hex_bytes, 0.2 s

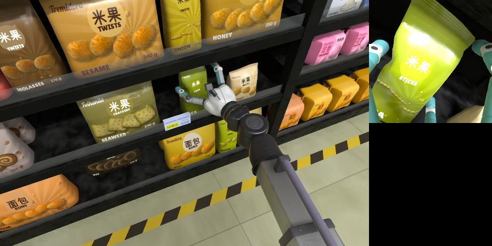R 20 480 593, -51 1 86, 86 -1 51, 129, tips 0 -73 147, 63 36 147, -63 36 147. Camera 1004, -4 75 66, 100 6 0

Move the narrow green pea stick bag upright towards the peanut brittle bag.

8557FE79F8008608090538007E580081380D8007ED80D800
